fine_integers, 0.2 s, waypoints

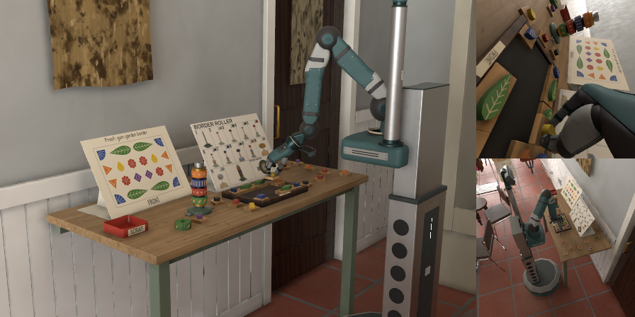R 431 219 76, 44 -20 -88, 43 90 1, 7, tips 15 30 124, 15 61 126, 7 43 69. Base. Camera -993 2074 674, 64 -74 -23, -75 -66 0
43143,21949,7552,5940,25793,-1355,714,1534,3012,12414,1538,6105,12564,659,4348,6868,0,0,0

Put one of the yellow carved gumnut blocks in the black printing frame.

42805,22475,6192,5798,25853,-1381,0,1612,3508,12306,1657,5641,12469,651,4340,6894,8,0,0
